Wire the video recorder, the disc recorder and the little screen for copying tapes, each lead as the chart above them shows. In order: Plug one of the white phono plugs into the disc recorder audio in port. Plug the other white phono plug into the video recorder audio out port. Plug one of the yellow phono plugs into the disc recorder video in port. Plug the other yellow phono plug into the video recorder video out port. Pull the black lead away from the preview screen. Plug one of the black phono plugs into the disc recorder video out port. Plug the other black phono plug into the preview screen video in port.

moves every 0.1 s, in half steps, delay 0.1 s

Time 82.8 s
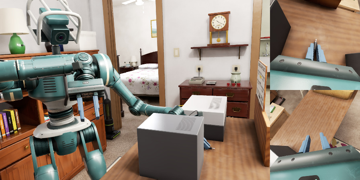C511 R466551398519572433404500472033e387513404 L583622482563572470457500410011e498589555

L492442502
L495418495
L501408487
L509402479
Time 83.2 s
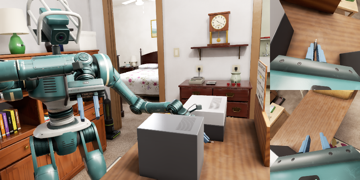C511 R466551398519572433404500472033e387513404 L582609482563572470457500410011e503586556

L510404477e552460484
L505410488e552448503
L498416507
L487428528
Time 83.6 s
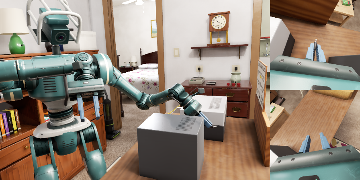C511 R466551398519572433404500472033e387513404 L583589479563572470457500410011e512577556

L483434538
L490430523
L499420504
L502426493
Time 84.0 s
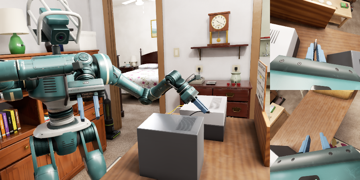C511 R466551398519572433404500472033e387513404 L580575485563572470456500410011e514573559

L502446493
L503472497
L502490499
hold
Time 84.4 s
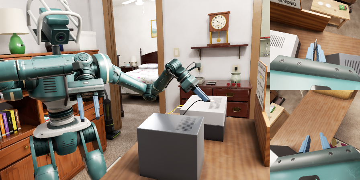C511 R466551398519572433404500472033e387513404 L581563484563572470456500410011e520567556

hold
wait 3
B499499503
B495493513
B489485528
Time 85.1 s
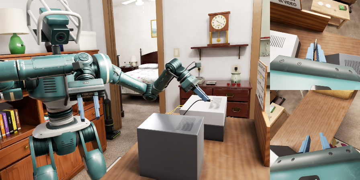C511 R466551398519572433404500472033e387513404 L581563484563572470457500410011e519567557

B484477543
B480471554
B478468561
B477467563
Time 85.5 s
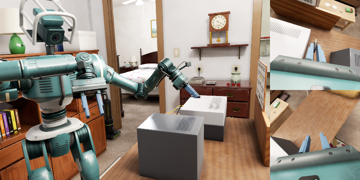C511 R469551409528572437409500459033e390513404 L570563510566572479469500405011e496567576

B478468561
B481471554
B485478543
L502502499501498502500 B490486528
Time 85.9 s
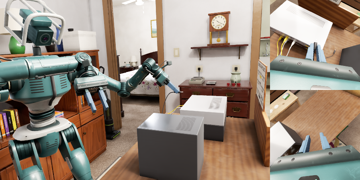C511 R470551422538572442416500445033e393513404 L554563537569572489485500401011e475567588

B496494512
hold
hold
hold
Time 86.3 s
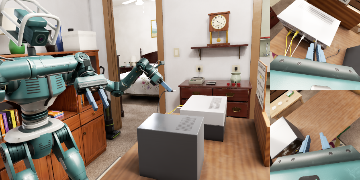C511 R470551425541572444419500441033e394513404 L549563545569572493490500400011e467567592

hold
hold
hold
hold
L497528505500508500500
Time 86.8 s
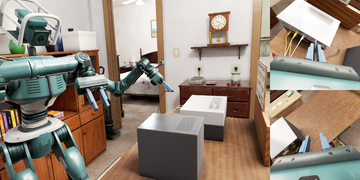C511 R470551425541572444419500441033e394513404 L549563545569572493490500400011e467567592

L494560510500518500500
L491584515500524500500
L490592515500526500500
L490594515500526500500e440540510
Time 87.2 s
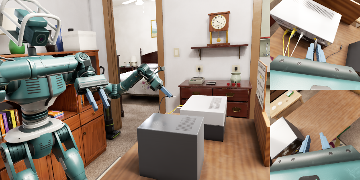C511 R470551425541572444419500441033e394513404 L548574547568572486479500402011e460572595

L491588513500524500500e448534506
L492572510500520500500
L494554510500514500500
L495530505500508500500
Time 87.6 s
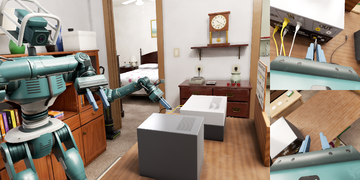C511 R470551425541572444419500441033e394513404 L546592549564572474462500407011e448579597

hold
L500500500
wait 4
L501498498
hold
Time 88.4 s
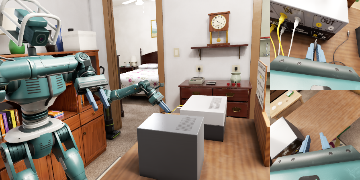C511 R470551425541572444419500441033e394513404 L546596550563572471459500409011e446580598

hold
hold
L521498492
L542496485502502501500
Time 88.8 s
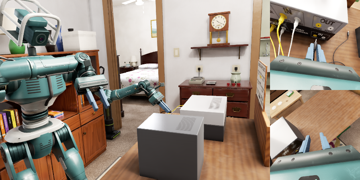C511 R470551425541572444419500441033e394513404 L546596550563572471459500409011e447580598

L547494481
L539496483
L530496488
L523498492
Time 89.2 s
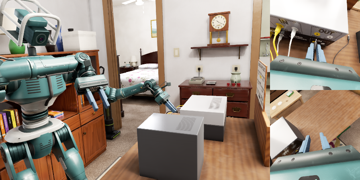C511 R470551425541572444419500441033e394513404 L556595546562573472458500409011e455577594

L518498491
L516500492
L515500494
L513500494
